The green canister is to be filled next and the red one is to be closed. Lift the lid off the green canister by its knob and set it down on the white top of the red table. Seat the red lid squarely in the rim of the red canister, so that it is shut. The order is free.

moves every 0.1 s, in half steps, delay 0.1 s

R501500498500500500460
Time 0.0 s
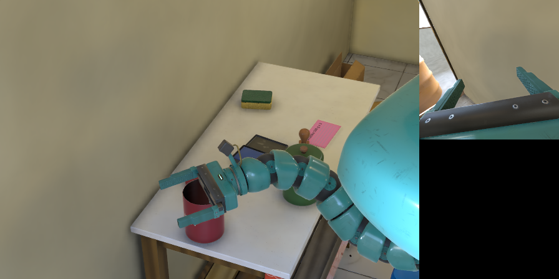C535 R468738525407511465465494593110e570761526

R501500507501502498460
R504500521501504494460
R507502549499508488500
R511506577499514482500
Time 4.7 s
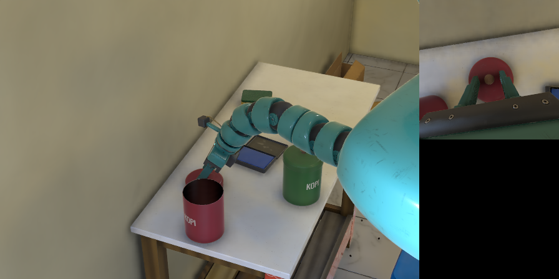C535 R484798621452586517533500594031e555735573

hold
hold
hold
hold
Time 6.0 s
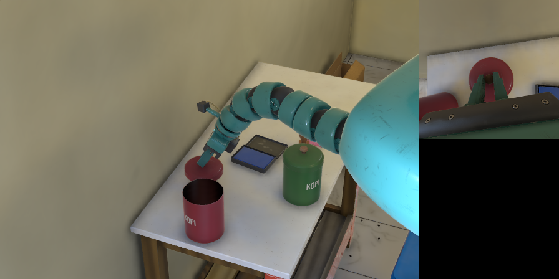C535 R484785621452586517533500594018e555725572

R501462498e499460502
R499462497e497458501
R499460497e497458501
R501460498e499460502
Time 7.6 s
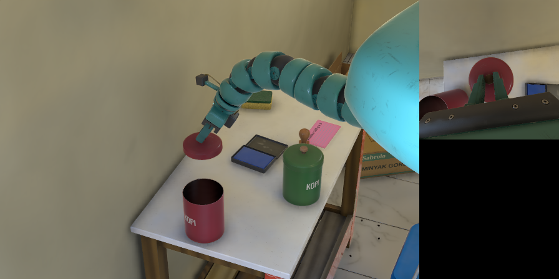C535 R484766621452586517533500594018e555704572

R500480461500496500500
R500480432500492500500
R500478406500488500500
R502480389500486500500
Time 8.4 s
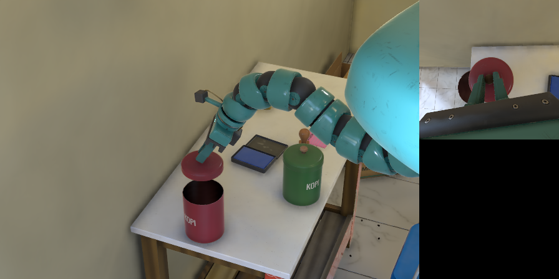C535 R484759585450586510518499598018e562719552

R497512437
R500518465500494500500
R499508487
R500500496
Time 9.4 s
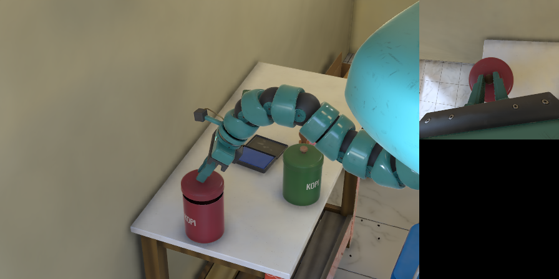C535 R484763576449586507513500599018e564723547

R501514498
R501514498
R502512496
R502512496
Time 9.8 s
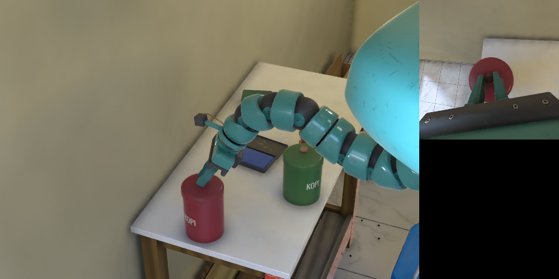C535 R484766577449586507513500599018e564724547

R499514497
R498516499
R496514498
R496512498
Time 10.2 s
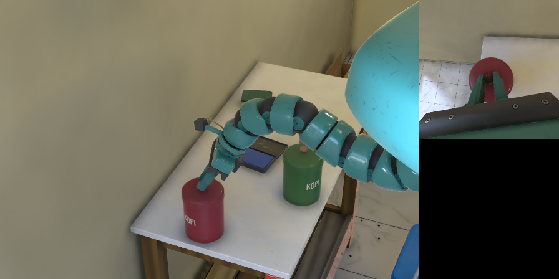C535 R484769576449586507513500599018e564725547

R496514498
hold
hold
R496520500
R494524499
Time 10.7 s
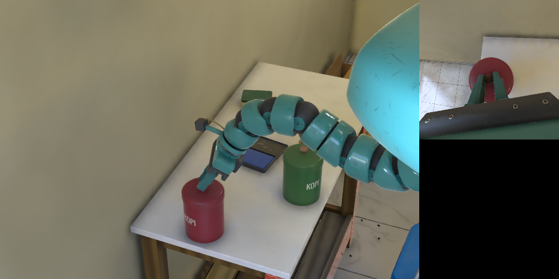C535 R484769576449586507513500599018e564725547

hold
hold
R496516498
R498506499499500497528
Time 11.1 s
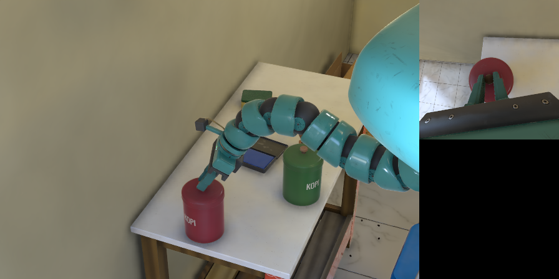C535 R484769576448585507513500599018e564725547

R499504497
hold
hold
R499504497
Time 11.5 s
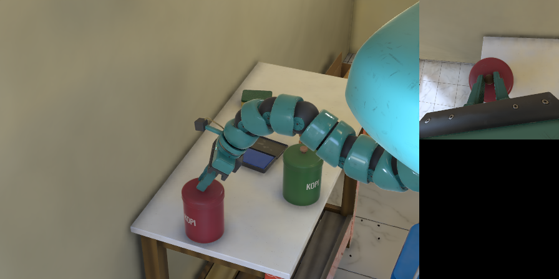C535 R484770576449586507513500599030e564725547

hold
R499496497
R499484497
R503470499
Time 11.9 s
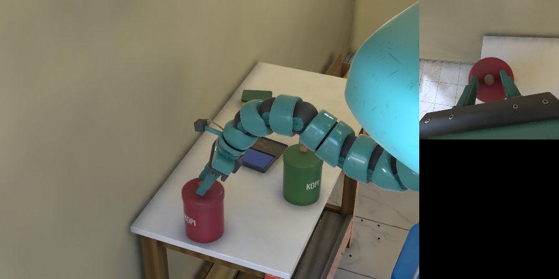C535 R484769576450586506513500599046e564725547

R520450509500506500500
R542442519500512500500
R568450530500516500500e546494520
R589468540499516497500
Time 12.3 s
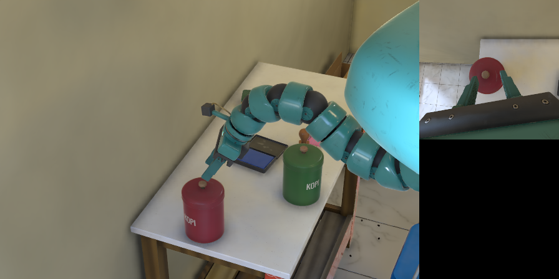C535 R492758580450586510520500598046e569723549

R600482547499516497500
R601492548499518497500
R600498547498518499500
R602502546499518497500e573514517
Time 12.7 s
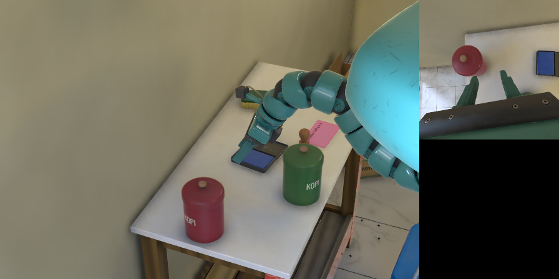C535 R512755590452586516532500595046e583725552

R604502547499518497500e574512520
R604506547499518497500e572512515
R601508548501518498500e568514511
R599512544499518497500e566512510
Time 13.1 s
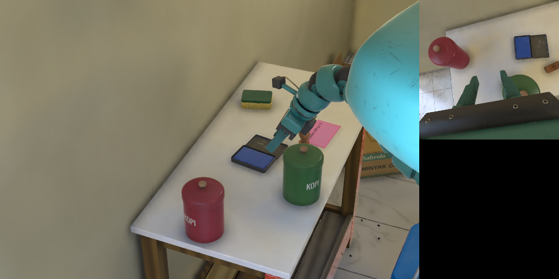C535 R531756599454586521543500590046e595727555

R586516538498516499500
R568520530500514500500
R542522519501510498500
R521518507
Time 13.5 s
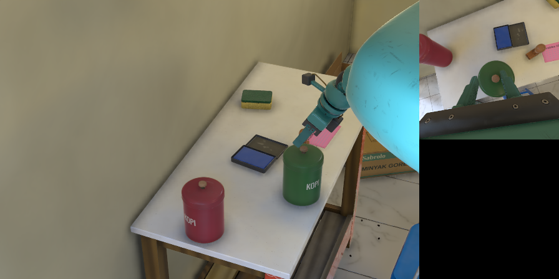C535 R548760607458587526553500585046e608731556

R508510501
hold
hold
hold
R496510500
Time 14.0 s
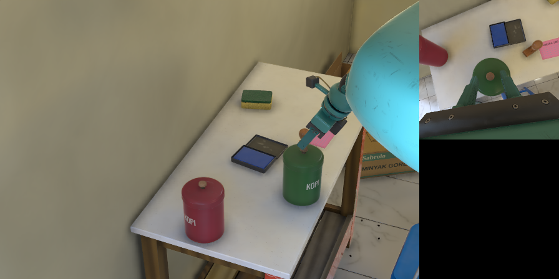C535 R550762608458587526553500585046e609731555

R495522502
R496530500
R496530500500502500500
R496522500
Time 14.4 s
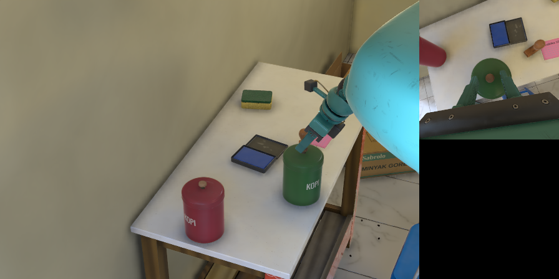C535 R549766609458587526553500585046e609733555

R496512498
hold
hold
R498498499500500500460
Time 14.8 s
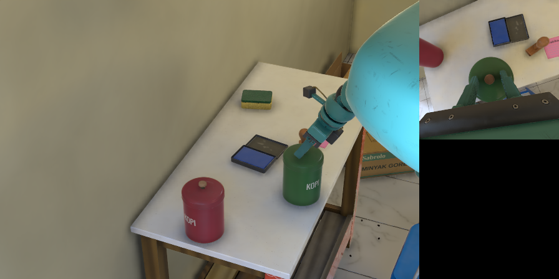C535 R548769609458587527554500584046e609734554

R498498499500500500460
R501498498500500500460
hold
R499498497500500500474
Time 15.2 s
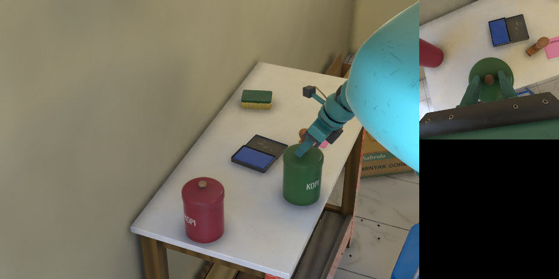C535 R548769609458587526554500584019e609734554

hold
hold
hold
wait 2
R499492497
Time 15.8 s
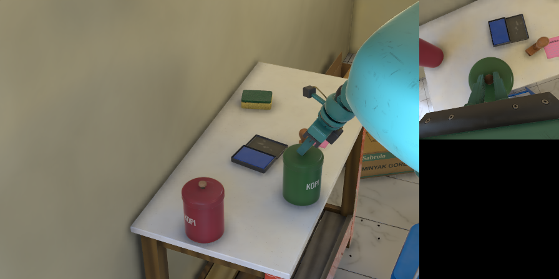C535 R548769609458587526554500584018e609734554

R499482497
R499468497
R493458490500498500500
R476460470500494500500
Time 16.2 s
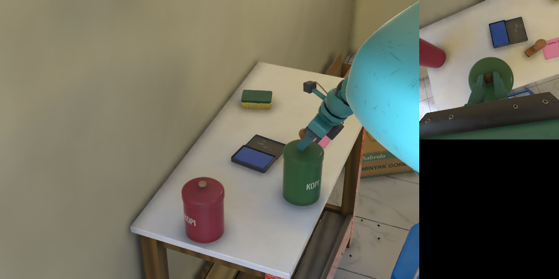C535 R548763608458587526554500584018e607732555

R458472446500490500500
R440484427500488500500
R430494416500486500500e463502466
R427512413500484500500e464510458
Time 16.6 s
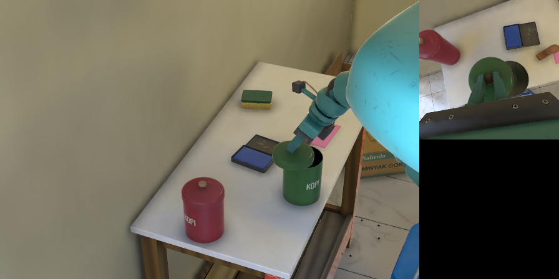C535 R536759595456587523546500589018e600731549

R431530414500482500500e455518443
R440556427500484500500e454530427
R452580441500484500500e460536423
R467594457500484500500e474538431
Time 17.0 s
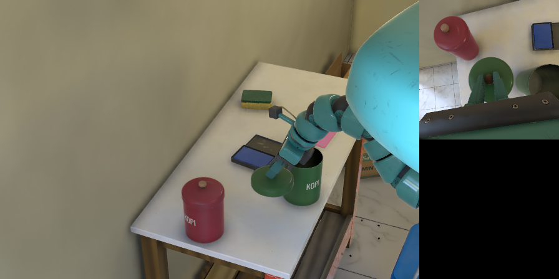C535 R524771580454587517535500594018e591737535

R479598469502484501500e492536455
R488592477502486501500e507534479
R492580483502490501500e512530492
R495560491502494501500
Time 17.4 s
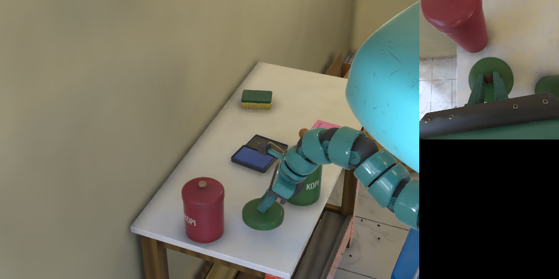C535 R520790574452587513525500597018e590743529

R498548495500496500500
R500532500
R502520501
hold
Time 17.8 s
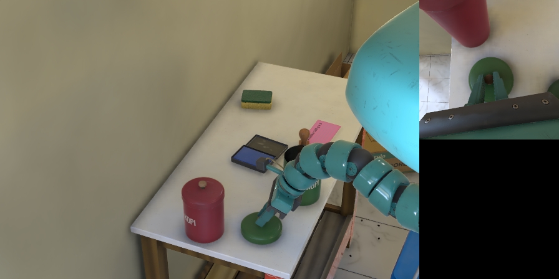C535 R519797574452587511524500597018e591746529

R501502498
hold
hold
R501502498500500500528
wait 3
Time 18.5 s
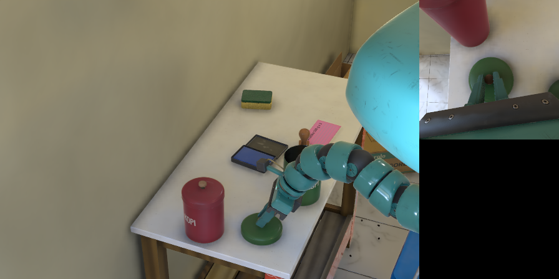C535 R520798574452587512524500597030e591746529

R499498497
hold
R499492497
R501482498
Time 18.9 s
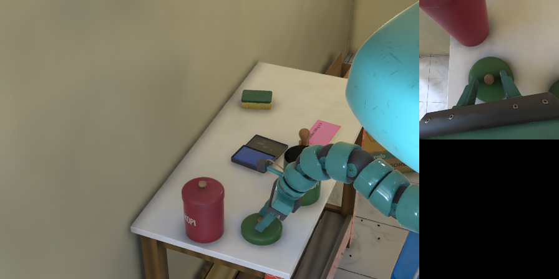C535 R520798574452587511524500597046e591746529

R503462497
R508438497
R515422496
R523416493e507476503
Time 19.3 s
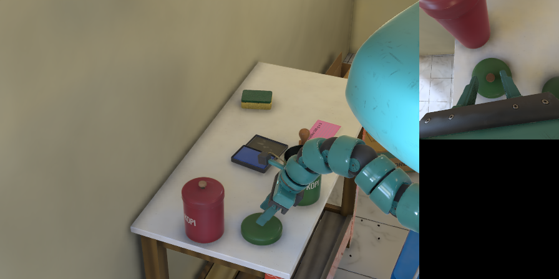C535 R521791574452587511524500597046e591744528

R523426493
R518450493
R511472496
R505488498
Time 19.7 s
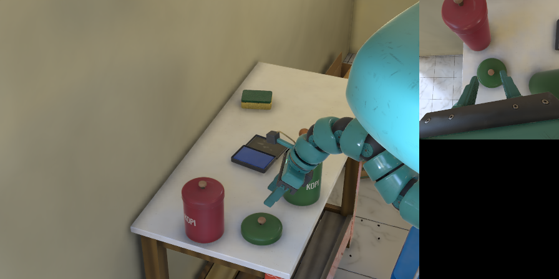C535 R525776573451587512524500597046e592740528

hold
hold
hold
R499498497
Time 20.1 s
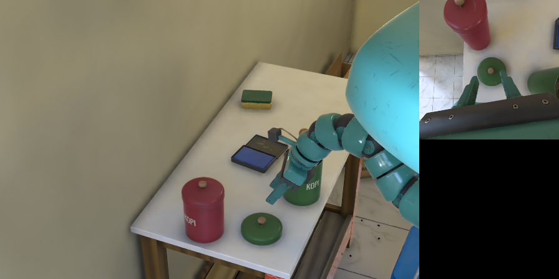C535 R526775573452587511524500597046e592739529

hold
hold
hold
hold
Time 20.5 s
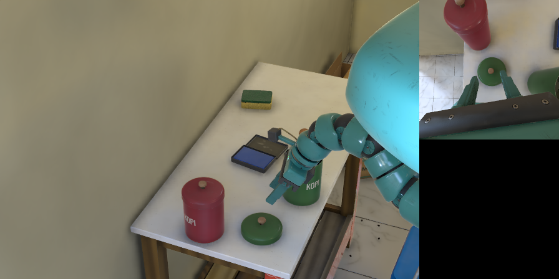C535 R526775573452587511524500597046e592739529

hold
hold
hold
hold
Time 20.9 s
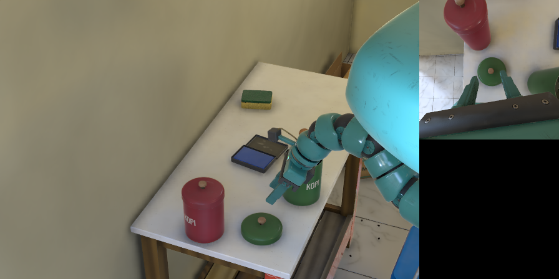C535 R526775573452587511524500597046e592739529

done
